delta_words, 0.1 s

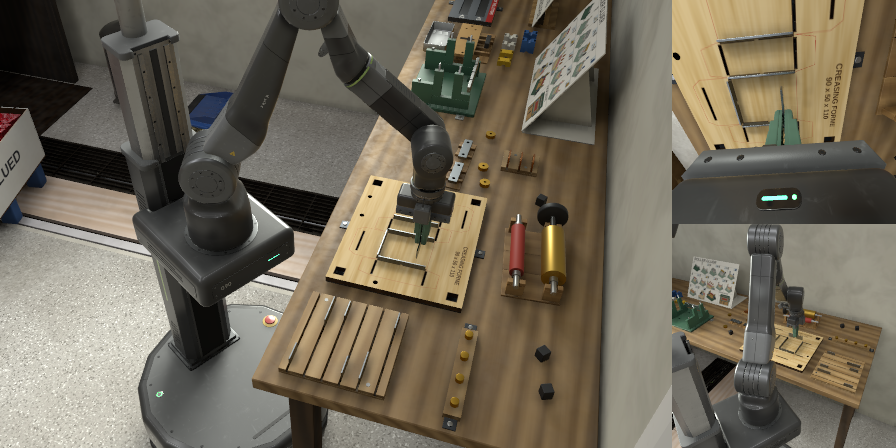R 183 979 1020, 0 100 0, 95 0 -30, 2. Base. Camera 1039, 0 68 73, 100 0 0

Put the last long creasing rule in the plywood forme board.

R right 24 away 47 tipaway 0 close 2 B500500500
